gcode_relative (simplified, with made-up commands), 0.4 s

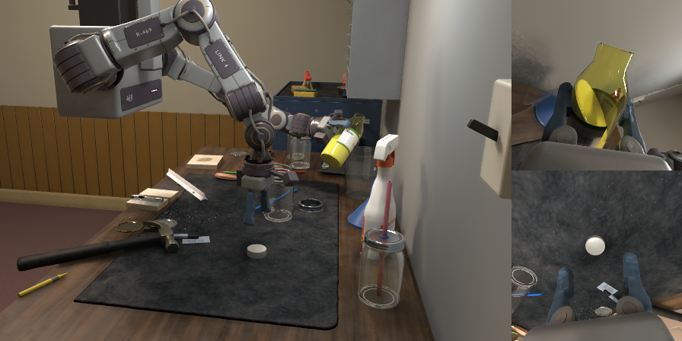R 418 -216 105, 0 0 -100, -26 -96 0, 72. L 617 175 210, 82 -58 0, -37 -53 77, 67. Base. Camera 570 -1164 483, -16 95 -28, 99 17 1

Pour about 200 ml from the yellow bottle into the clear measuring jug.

T1 G91 G1 X-0.6 Y0.1 Z-24.9
T2 G91 G1 X1.5 Y1.7 Z-1.5 A-2.0 B0.9 C0.0 S57.6
